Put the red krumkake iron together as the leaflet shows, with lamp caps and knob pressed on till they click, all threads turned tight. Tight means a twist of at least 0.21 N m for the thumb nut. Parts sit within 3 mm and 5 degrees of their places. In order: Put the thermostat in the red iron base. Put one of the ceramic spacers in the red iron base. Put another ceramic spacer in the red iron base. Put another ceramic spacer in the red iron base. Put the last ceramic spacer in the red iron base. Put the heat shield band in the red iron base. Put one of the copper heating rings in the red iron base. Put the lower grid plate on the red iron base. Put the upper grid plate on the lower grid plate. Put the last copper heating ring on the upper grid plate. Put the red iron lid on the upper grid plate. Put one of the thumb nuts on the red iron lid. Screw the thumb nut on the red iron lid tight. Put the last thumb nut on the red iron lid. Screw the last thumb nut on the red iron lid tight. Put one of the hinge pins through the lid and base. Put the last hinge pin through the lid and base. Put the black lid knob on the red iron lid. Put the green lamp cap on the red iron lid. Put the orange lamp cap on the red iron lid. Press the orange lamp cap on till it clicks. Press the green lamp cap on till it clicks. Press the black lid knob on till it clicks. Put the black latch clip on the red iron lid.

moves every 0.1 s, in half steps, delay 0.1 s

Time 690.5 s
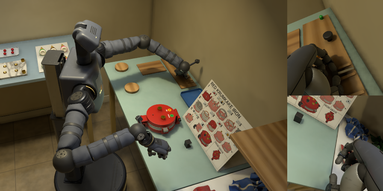C541 R524777463500600501599500514012t518528607i517566608m507543574r490540566l479539559e428742427 L583819671532594512535500407003t518467606i518441608m506457566r490460559l479460553e506746666

L498470492500504500500
L494466484498510500500m500499498r499499499l500499499
Re500500498 L486476468492520502500e486474524
L481490452488528504500
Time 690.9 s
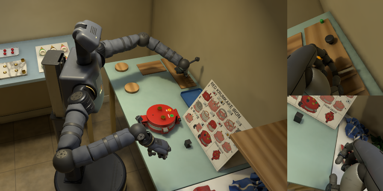C541 R524777463500600501599500514012t518528607i517566608m507543574r490540566l479539559e428742427 L582813669532594509531499405003t518467606i518441608m506456564r490459557l479459552e505743668

L479498444488532504500m500499499r500498499l500499499
L479498440486534504500
L479498438486536506500
L479498438486536506500
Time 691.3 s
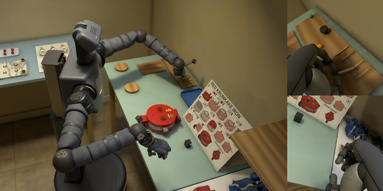C541 R524777463500600501599500514012t518528607i517566608m507543574r490540566l479539559e428742427 L578813656530595492507490401004t518467606i518441608m506455562r490457556l478458551e501740673

L479496440486534504500e488488514
L479496438486534504500
L479498438486536506500
L481498438486536506500
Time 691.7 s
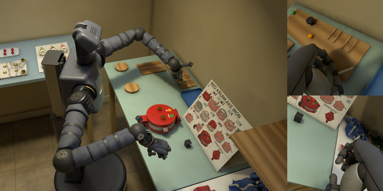C541 R524777463500600501599500514012t518528607i517566608m507543574r490540566l479539559e428742427 L573812642522595476482480404004t518467606i518441608m506455562r490457556l478458551e498738677

L481498440486534504500
L479498440486534504500
L479498438486536504500e498498502
L481498436486536504500e500496500
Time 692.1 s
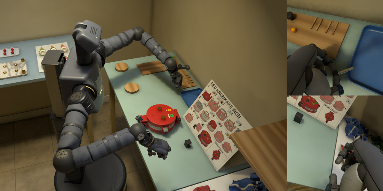C541 R524777463500600501599500514012t518528607i517566608m507543574r490540566l479539559e428742427 L568812628511592462458470414004t518467606i518441608m506455562r490457556l478458551e496739679

L481498436486534506500
L481498436486534506500
L481500438486536504500
L481498438486536504500
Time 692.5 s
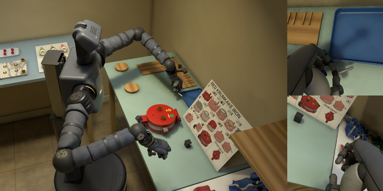C541 R524777463500600501599500514012t518528607i517566608m507543574r490540566l479539559e428742427 L563811613496588452439460431004t518467606i518441608m506455562r490457556l478458551e497739678

L481498438486534504500
L481498436486534504500e512506488
L481498436486536504500e516504482
L483498438486536504500e516508480
